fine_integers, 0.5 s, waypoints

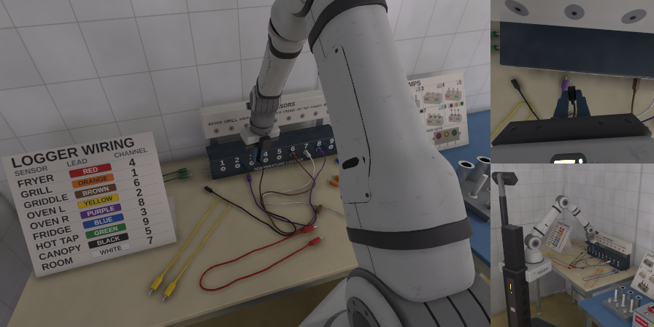R 596 -245 97, 24 -5 -97, -24 -97 -1, 14. Base. Camera 70 199 568, 65 -49 -58, -63 -78 -5
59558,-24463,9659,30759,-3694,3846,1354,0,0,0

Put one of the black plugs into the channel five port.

55519,-32845,5787,30118,-6322,3681,0,-11,0,3
